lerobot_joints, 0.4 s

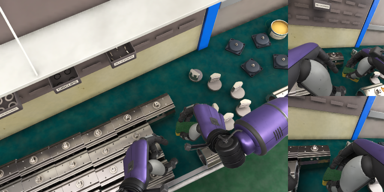R joints 95 35 -94 129 44 -98 136, 707 -133 100, 27 29 -92, 80 -60 4, 42, tips 26 44 219, 42 112 220, 11 114 220, -17 71 112, -37 69 101. L joints 76 46 -68 132 54 -60 99, 628 9 195, -9 -70 -71, -100 9 3, 34, tips 26 -40 218, 27 -124 220, 11 -76 130, -17 -71 115, -37 -68 104. Torso joints 392. Camera 420 196 1322, 38 -18 -91, -50 -87 -3
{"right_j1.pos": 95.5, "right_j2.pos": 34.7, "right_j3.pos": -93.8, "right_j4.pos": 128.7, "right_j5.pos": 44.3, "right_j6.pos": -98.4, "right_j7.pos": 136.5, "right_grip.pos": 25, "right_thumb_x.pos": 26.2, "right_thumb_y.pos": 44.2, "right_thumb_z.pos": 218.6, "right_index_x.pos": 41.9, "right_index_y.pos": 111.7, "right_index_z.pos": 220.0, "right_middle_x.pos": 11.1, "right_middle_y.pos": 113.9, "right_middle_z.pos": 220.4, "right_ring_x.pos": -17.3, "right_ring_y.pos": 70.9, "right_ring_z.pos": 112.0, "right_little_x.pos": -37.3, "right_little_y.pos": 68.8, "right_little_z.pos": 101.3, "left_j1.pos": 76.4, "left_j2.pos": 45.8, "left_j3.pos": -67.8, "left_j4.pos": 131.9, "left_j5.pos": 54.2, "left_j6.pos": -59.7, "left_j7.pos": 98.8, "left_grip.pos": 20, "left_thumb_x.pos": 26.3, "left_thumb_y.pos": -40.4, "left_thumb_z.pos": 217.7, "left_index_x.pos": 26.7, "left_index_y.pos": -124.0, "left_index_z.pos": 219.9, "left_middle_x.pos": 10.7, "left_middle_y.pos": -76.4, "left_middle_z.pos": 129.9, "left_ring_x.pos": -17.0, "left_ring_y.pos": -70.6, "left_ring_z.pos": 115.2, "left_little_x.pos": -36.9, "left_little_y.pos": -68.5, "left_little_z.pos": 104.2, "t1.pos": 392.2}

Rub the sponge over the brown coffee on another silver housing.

{"right_j1.pos": 100.3, "right_j2.pos": 41.1, "right_j3.pos": -89.6, "right_j4.pos": 132.3, "right_j5.pos": 50.5, "right_j6.pos": -92.8, "right_j7.pos": 126.6, "right_grip.pos": 16, "right_thumb_x.pos": 26.2, "right_thumb_y.pos": 50.5, "right_thumb_z.pos": 217.5, "right_index_x.pos": 41.3, "right_index_y.pos": 107.9, "right_index_z.pos": 219.1, "right_middle_x.pos": 10.9, "right_middle_y.pos": 109.8, "right_middle_z.pos": 219.2, "right_ring_x.pos": -17.3, "right_ring_y.pos": 70.9, "right_ring_z.pos": 113.2, "right_little_x.pos": -36.5, "right_little_y.pos": 69.0, "right_little_z.pos": 101.7, "left_j1.pos": 76.8, "left_j2.pos": 45.7, "left_j3.pos": -67.6, "left_j4.pos": 132.0, "left_j5.pos": 54.5, "left_j6.pos": -60.2, "left_j7.pos": 99.0, "left_grip.pos": 20, "left_thumb_x.pos": 26.4, "left_thumb_y.pos": -40.5, "left_thumb_z.pos": 217.7, "left_index_x.pos": 26.3, "left_index_y.pos": -123.0, "left_index_z.pos": 219.8, "left_middle_x.pos": 10.6, "left_middle_y.pos": -76.7, "left_middle_z.pos": 130.1, "left_ring_x.pos": -17.1, "left_ring_y.pos": -70.6, "left_ring_z.pos": 115.3, "left_little_x.pos": -36.4, "left_little_y.pos": -68.5, "left_little_z.pos": 104.3, "t1.pos": 388.5}
